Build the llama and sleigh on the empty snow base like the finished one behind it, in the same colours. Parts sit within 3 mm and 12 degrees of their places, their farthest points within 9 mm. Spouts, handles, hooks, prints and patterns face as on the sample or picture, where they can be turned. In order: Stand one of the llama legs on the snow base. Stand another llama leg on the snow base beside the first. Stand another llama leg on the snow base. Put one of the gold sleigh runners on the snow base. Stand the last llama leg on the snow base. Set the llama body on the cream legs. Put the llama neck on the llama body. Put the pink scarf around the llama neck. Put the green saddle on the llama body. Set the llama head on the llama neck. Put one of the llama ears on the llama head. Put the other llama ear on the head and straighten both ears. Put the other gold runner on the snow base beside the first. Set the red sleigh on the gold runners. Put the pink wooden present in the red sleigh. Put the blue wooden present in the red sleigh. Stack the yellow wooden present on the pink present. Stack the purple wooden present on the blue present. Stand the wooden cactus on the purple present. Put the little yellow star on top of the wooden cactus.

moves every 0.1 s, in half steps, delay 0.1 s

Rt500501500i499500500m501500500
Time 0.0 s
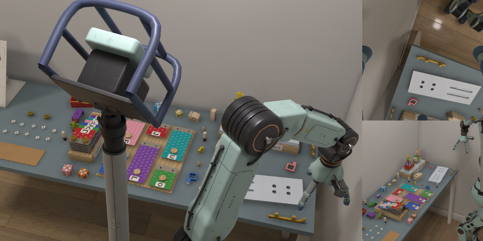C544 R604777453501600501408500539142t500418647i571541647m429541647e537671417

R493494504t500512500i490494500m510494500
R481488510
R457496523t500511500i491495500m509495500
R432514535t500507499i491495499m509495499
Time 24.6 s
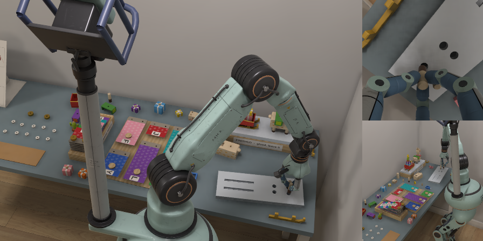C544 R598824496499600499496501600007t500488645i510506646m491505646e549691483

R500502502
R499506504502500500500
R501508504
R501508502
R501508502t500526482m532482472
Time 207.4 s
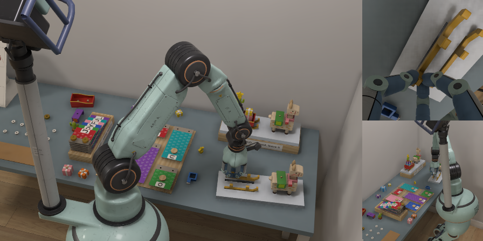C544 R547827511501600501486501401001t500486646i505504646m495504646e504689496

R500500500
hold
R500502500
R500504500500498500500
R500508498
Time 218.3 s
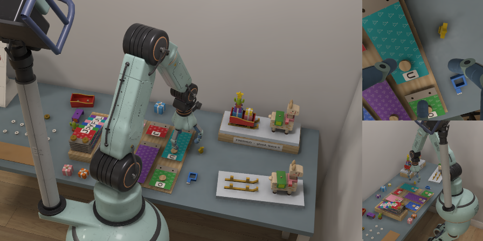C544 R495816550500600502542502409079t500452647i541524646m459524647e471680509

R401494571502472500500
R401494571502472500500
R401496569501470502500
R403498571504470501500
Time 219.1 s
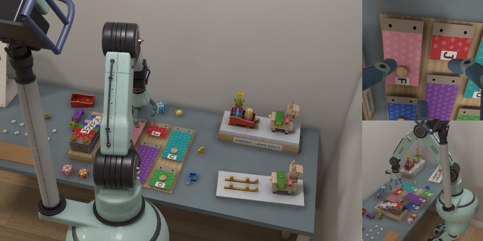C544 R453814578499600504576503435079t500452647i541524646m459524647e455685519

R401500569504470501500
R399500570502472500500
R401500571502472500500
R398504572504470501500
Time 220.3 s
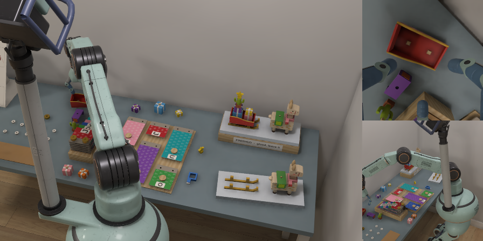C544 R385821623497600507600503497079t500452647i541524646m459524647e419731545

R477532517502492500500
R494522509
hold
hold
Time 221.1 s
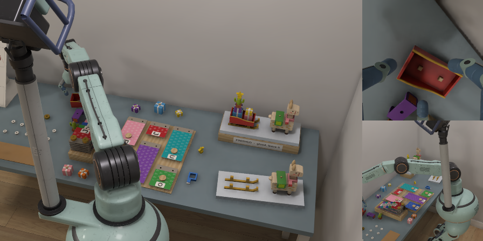C544 R380826627497600508600503502079t500452647i541524646m459524647e417739546

R504532501
R502536500
R500532500
R500524500
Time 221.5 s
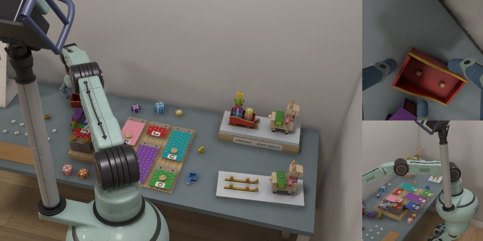C544 R380833627497600508600503500079t500452647i541524646m459524647e416744547

R500512500
hold
hold
hold
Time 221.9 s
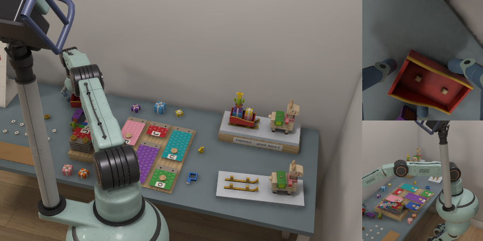C544 R380836627497600508600503500079t500452647i541524646m459524647e416744547

Rt500512500i490494500m510494500
hold
Rt500511500i490494500m510494500
Rt500506498i490495497m510494497
Rt500517494i476487490m525487490
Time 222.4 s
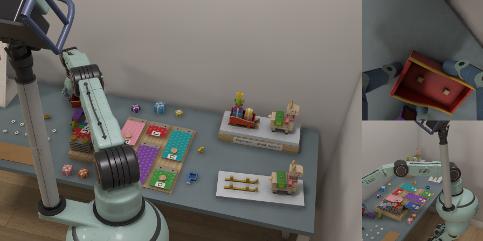C544 R380835627497600508600503500063t500462647i535519647m464520647e416744547

Rt500526489i465481482m536481482
Rt500523492i467483485m534484485
Rt500516494i467488487m533487486
Rt500508497i471494490m529492490
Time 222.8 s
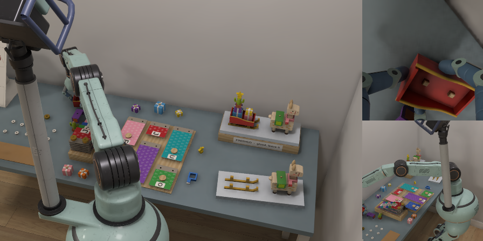C544 R380835627497600508600503500052t500472643i534514645m466515645e416744547

Rt500505499i475497493m525495493
Rt500502500i477499494m523498494
R505490497t500500501i479500495m521499495
R510474492t500498500i481501495m520500495
R529460480500502500500t500497501i482501496m518501496
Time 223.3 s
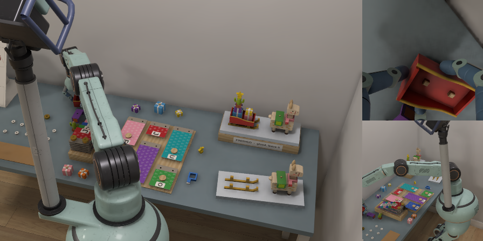C544 R381834627497600508600503500053t500471645i534515645m465516646e417743547

R555454460t500500499i486496497m514496497
R576452442500502500500t500502499i485494496m515494496
R588450433498502500500t500505498i482493495m518492495
R573462444498502500500i481494495m519493495
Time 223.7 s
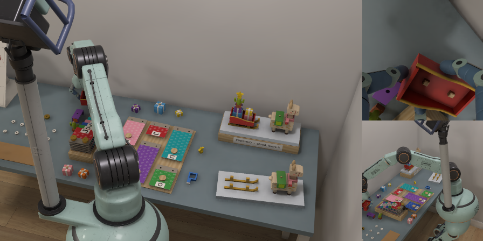C544 R397823615497600508600503499054t500470644i534514645m465515646e427716541

R538482470i482495495m519495495
Rm518496495
Rt500503499i483496495
Ri484496496
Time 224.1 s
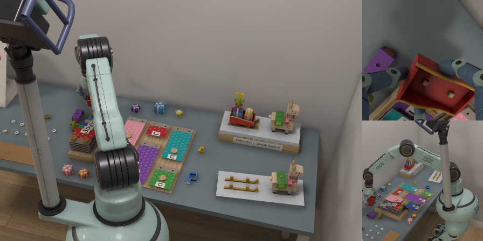C544 R402821612497600508600503498053t500471644i534514645m465515646e429711539

Rt500502500
R503496497m517497496
R510482492i484497496
R525472481
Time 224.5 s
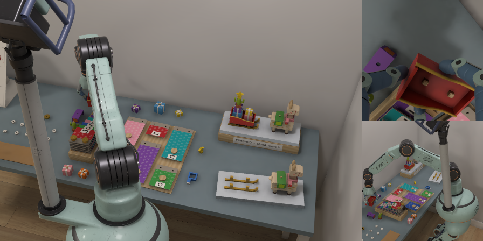C544 R402819611497600508600503498053t500470644i534514645m465515646e430709538

R553478459500502500500t500502499i485498496m516498496
R578486443498502500500i486498497m515498497
R590492433498502500500t500501500
R595494428498502500500t500501500i485498497
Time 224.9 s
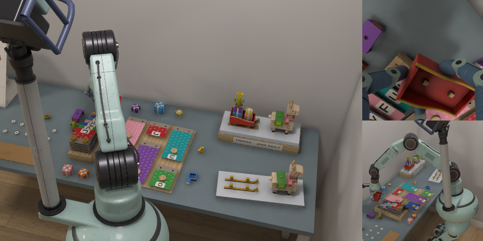C544 R418816600497600508600503497054t500470644i534514646m465515646e438697532

R598494425498502500500m516497496
R601496424498504500500m515497496
R600496425497504497500m515498496
R598496425i486498497
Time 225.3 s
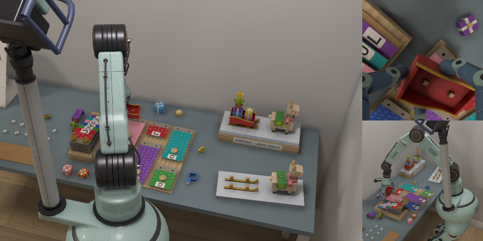C544 R440815584498600507600503495054t500470644i534514646m465515646e449687523

R598498427498502500500m514498497
R598500427498502500500
R601500424497502497500
R598500427497504497500
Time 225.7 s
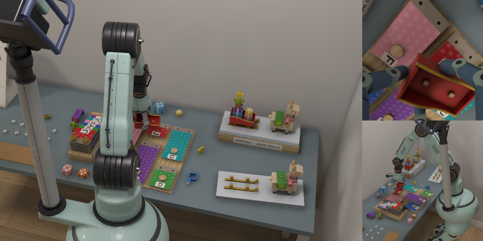C544 R462815568498600506600502493054t500470644i534514646m465515646e459681514

R597500429i486499497
R596502426498502500500
R600502425498502500500
R600504425
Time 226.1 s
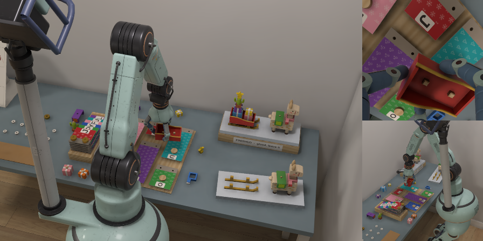C544 R484815552498600505600502491054t500470644i534515646m465515646e468678507

R600504427499502498500
R597504429499504498500
R600506427
R598508427497502497500m514498497
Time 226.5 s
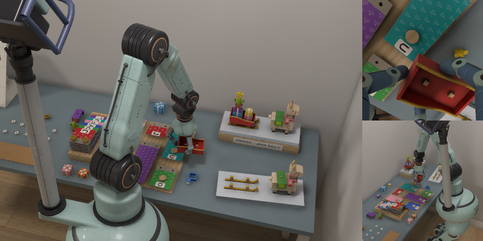C544 R506816536499600505599502489054t500470644i534515646m465515646e477678502

R600508427497502497500
R600508427
R599508429499504498500
R599510429
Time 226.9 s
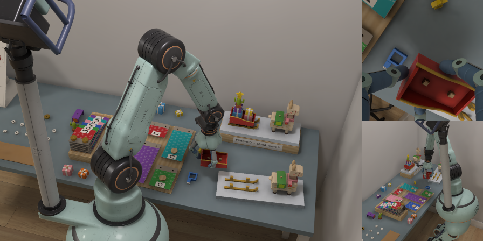C544 R528818520500600504599501487054t500470644i534515646m465515646e489681497

R592512436
R577514445496502499500
R555518462
R532518479
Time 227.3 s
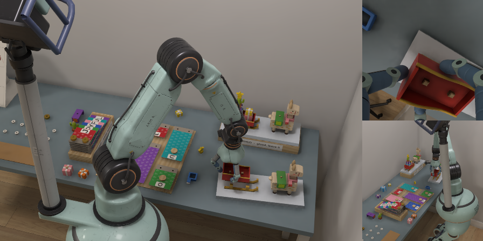C544 R544821508500600503599500486054t500470644i534515646m465515646e498684493

R514512493
R502504499500500498500
hold
hold
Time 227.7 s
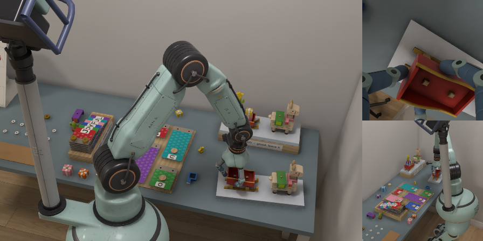C544 R547823507501600503599500486054t500470644i534515646m465515646e502686493

Rt500500499m514499497
R500504502
R499508504t500501500i485499497m515498497
R500510502t500503500i483497496m517497496
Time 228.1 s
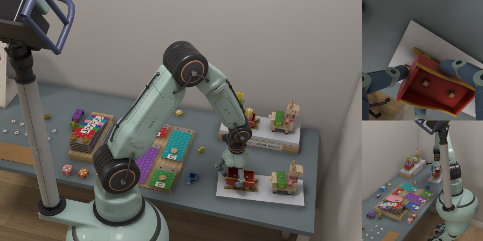C544 R547823507501600503599500486054t500470644i534515646m465516646e502687493

R498510500t500505499i481494494m519493494
R498510500t500504499i482494495m519494495
R500508500t500502499i484495495m517495495
R502504500t500501499i485497496m515497496
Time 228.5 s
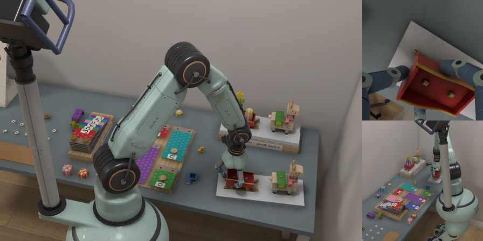C544 R547826507501600503599500486053t500471644i534514646m465515646e504688494

R500504500t500500499i486498497m514497497
R498506500t500501500m515497497
R498508500t500503500i484497496m517496496
R500508500t500505499i481495495m519495495
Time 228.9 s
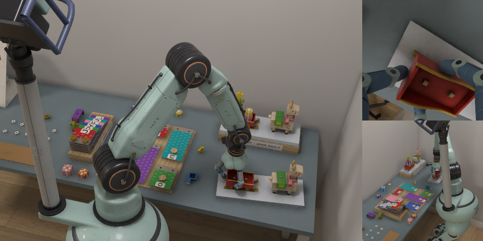C544 R547827507501600503599499486054t500470644i534514646m465515646e504689494

R500508500t500504499i482496495
R500508500t500502499i483497496m517496496
R500510500t500501499i485497496m516497496
R500500500i485498497m515498497
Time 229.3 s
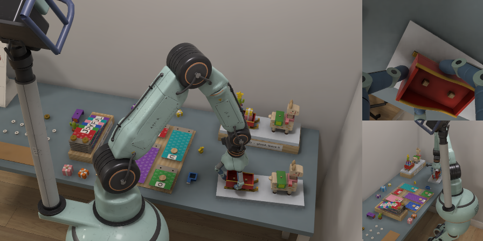C544 R547828507501600503599499486053t500470644i534514645m465515645e505689494

Rt500501500
hold
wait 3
Rt500493501i500501500m500502500
Rt500480500i512507500m488507500
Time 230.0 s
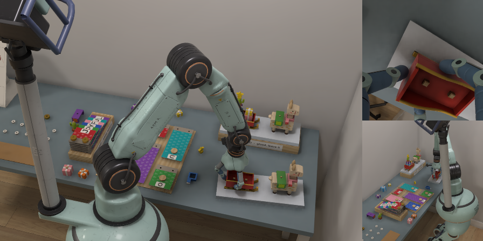C544 R547827507501600503599500486054t500470644i534514646m465515646e505689494

Ri513508500m487508500
Rt500491500i513508499m487508499
Rt500501501i502504500m498503500
Ri495501501m505500501
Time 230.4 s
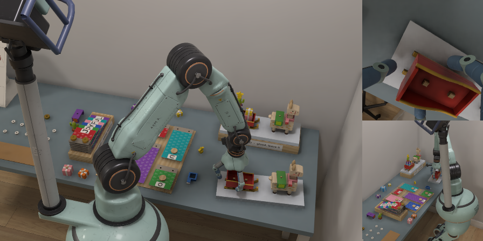C544 R547827507501600503599500486085t500453645i547522646m453522646e505689494

Rt500502501i493500501m508499501
Rt500500501i494500501
hold
Rm502500500
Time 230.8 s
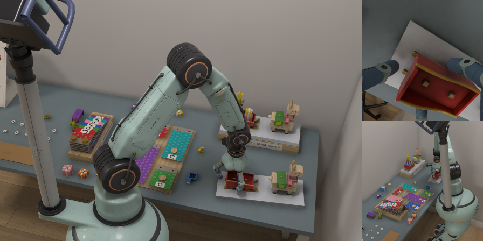C544 R547827507501600503599500486075t500455646i540523647m460522647e505689494

hold
hold
R500482500
R498460501
R486438509500496500500
